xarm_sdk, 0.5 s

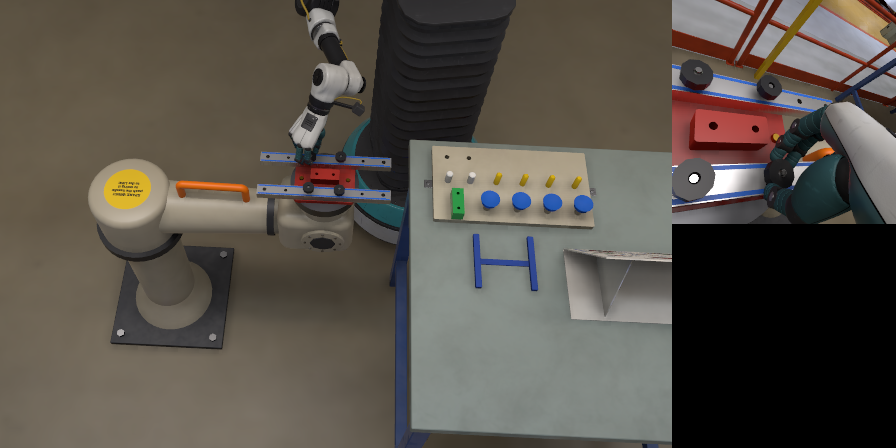R 388 -433 910, 1 1 -100, 75 -66 0, 21, tips 16 30 124, 24 64 125, 6 67 125, -10 43 56, -22 41 51. Base. Camera 1456 -541 2524, -47 8 -88, 13 99 2
arm.set_servo_cartesian([388.2, -432.7, 909.5, -180.0, -0.7, 48.7])
arm.set_gripper_position(183)
arm.move_thumb(15.6, 29.9, 123.8)
arm.move_index(23.9, 64.4, 125.3)
arm.move_middle(6.2, 66.7, 124.7)
arm.move_ring(-10.1, 42.6, 55.8)
arm.move_little(-21.7, 41.5, 50.8)
base.move(0.0, 0.0, 0.0)

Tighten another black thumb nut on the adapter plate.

arm.set_servo_cartesian([386.9, -433.0, 908.8, -180.1, 0.1, -8.9])
arm.set_gripper_position(47)
arm.move_thumb(21.0, 52.9, 115.7)
arm.move_index(21.2, 49.7, 120.5)
arm.move_middle(5.8, 52.7, 118.7)
arm.move_ring(-10.3, 42.8, 55.7)
arm.move_little(-21.1, 41.1, 51.3)
base.move(-0.1, 0.0, 0.0)
